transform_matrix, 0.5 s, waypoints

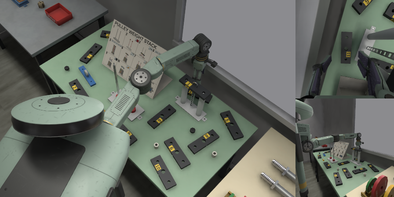R 874 -287 153, -2 -9 -100, -99 14 0, 75. Base. Camera -178 -397 1418, 53 21 -82, 35 -93 -1
matrix: -0.139 -0.990 -0.017 0.874 -0.986 0.140 -0.094 -0.287 0.095 0.004 -0.995 0.153; gripper: 0.075
base: 0.000 0.000 0.000

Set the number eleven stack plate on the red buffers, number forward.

matrix: -0.172 -0.985 0.005 0.868 -0.985 0.172 -0.002 -0.280 0.001 -0.005 -1.000 0.017
